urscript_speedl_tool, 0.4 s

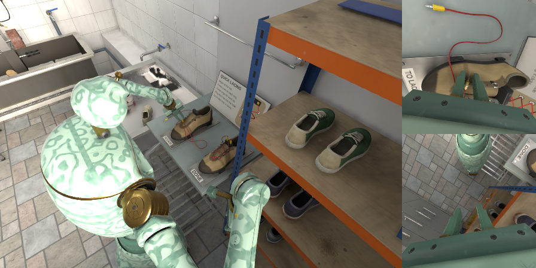R 75 687 246, -17 99 2, 14 0 99, 34. L -139 894 935, 36 92 14, 83 -38 41, 18. Base. Camera 974, -1 74 67, 100 2 0

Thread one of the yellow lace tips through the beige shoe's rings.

speedl(in_tool([0.000, 0.000, 0.000, 0.00, 0.00, 0.00]), a=5) # right
rq_move(176) # right
speedl(in_tool([0.001, 0.000, 0.000, 0.00, 0.00, 0.02]), a=5) # left
rq_move(255) # left
set_base([0.000, 0.000, 0.000])
